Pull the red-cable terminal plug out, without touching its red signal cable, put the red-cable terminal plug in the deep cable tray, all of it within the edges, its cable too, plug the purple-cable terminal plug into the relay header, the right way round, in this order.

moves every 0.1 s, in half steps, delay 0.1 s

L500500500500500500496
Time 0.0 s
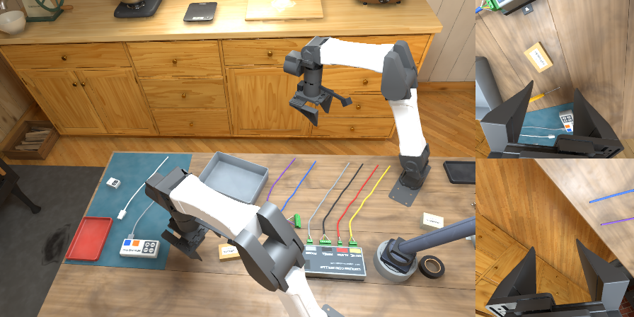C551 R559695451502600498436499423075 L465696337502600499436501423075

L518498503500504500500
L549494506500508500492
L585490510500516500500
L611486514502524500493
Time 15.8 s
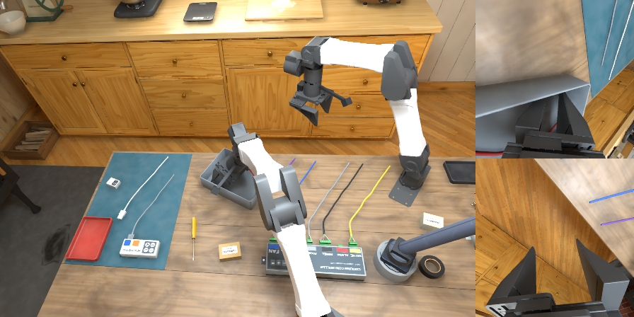C551 R559695451502600498436499423075 L462716404448584516438450561020

hold
L498468498502498500500
L498418504508498503500
L507378510516498505500
L513358509525492506504
L532362498532478500500
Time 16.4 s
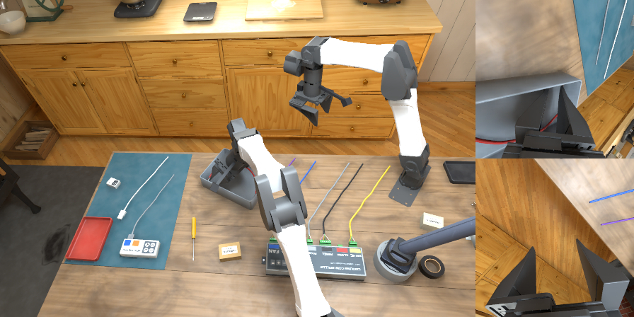C551 R559695451502600498436499423075 L463707404448584517438449560020

L551386484535466489505
L566434469530454478500
L571474463522448472505
L571486457520444470500
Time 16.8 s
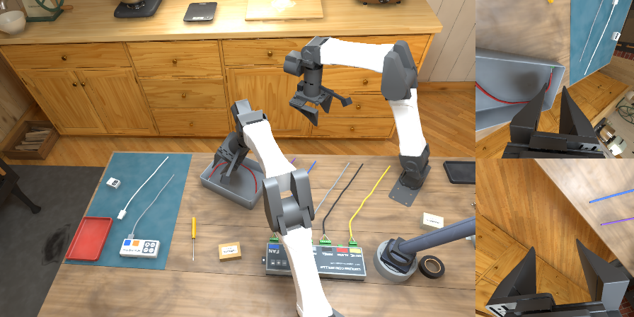C551 R559695451502600498436499423075 L471693400451585520422447533034

L569484455520444472505
L569482459524442476500
L571482461526442478504
L575486460524442478500
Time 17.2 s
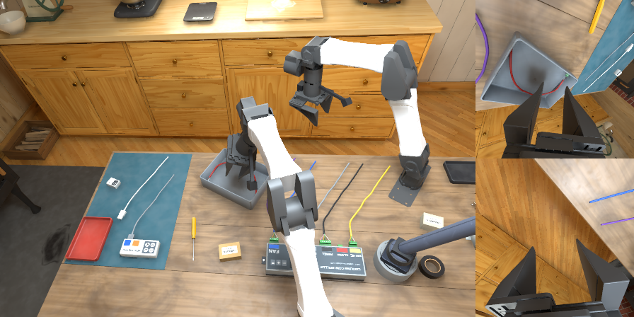C551 R559695451502600498436499423075 L483692393459590514409460495043

L575492460522442478504
L575500460520440478500
L575508460519440481503
L575512462517438481500
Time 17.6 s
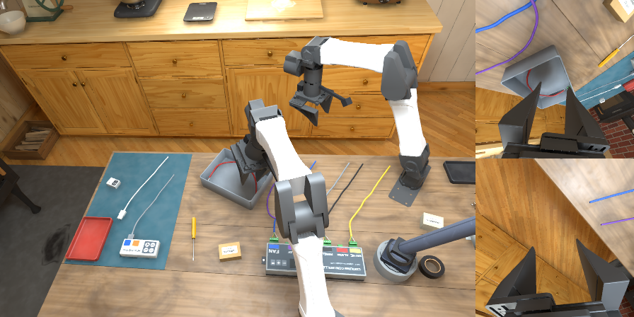C551 R559695451502600498436499423075 L496693385467594512414475455050

L575514462517438483503
L577516460515436483500
L577518458515438483504
L577524456513438485500
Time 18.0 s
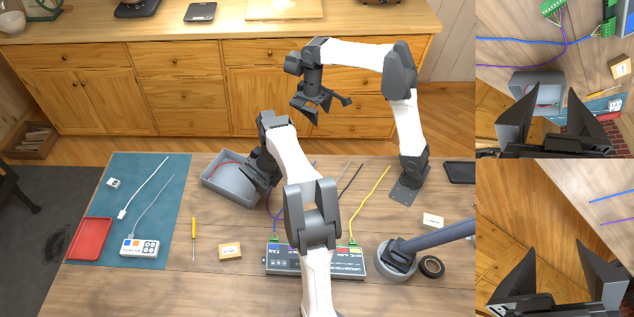C551 R559695451502600498436499423075 L509697378473596508438489422057

L575530454511438485500
L569530461509444487500
L558524470507452489503
L545516479506464494500
